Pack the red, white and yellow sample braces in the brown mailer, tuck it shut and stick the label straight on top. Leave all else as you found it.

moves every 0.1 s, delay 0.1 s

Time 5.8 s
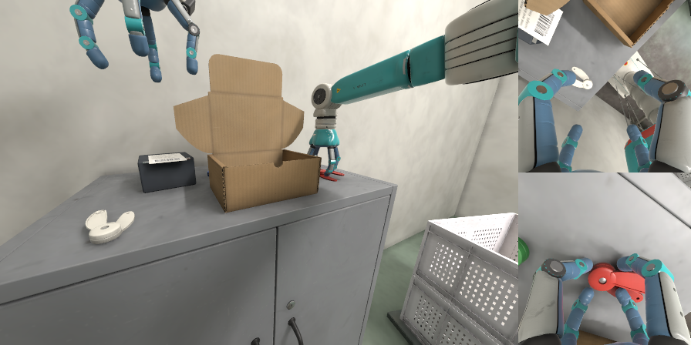C515 R546536384500600498519498402042t500473623i528500623m500528623r472500623e578474320 L462481316505600498592496538089t500551623i551500623m500449623r449500623e410447269 E483515

Rt500504500i494500500m500495500r505500500
Rt500504500i494500500m500495500r506500500
Rt500505500i494500500m500495500r506500500
Rt500499500i499500499m500494500r501500499
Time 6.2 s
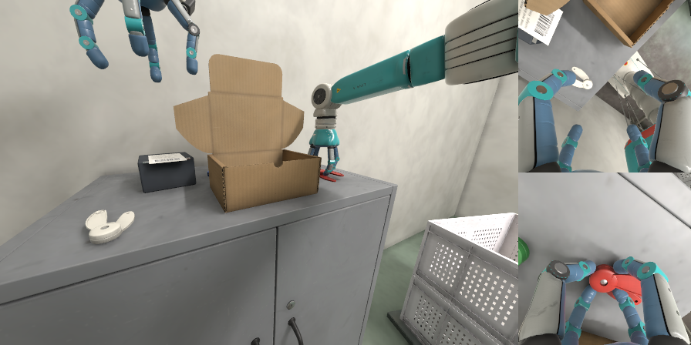C515 R546536384500600498519498402032t500477623i523500624m500523623r477500624e578474320 L462481316505600498592496538089t500551623i551500623m500449623r449500623e410447269 E483515

Rt500502499i495500498m500496498r505500498
Rt500506498i489500496m500491496r510500496
Rt500511496i484500494m500487494r516500494
Rt500508497i487500495m500489495r513500495
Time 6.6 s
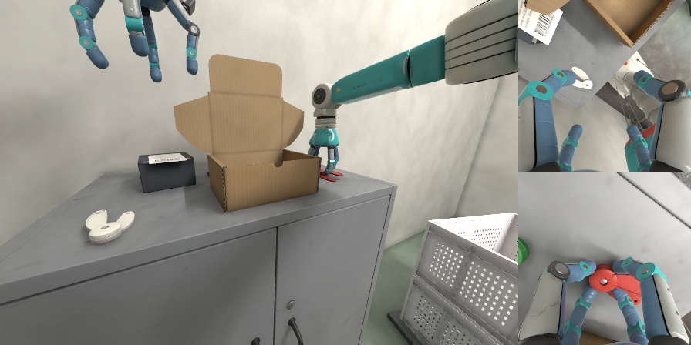C515 R546536384500600498519498402030t500477623i522500624m500521623r478500624e578474320 L462481316505600498592496538089t500551623i551500623m500449623r449500623e410447269 E483515

R500494499500499500500m500488495
R500485499500497500500e499490499 Le500500500
R500475495500488500500t500508497
R501468488501475501500
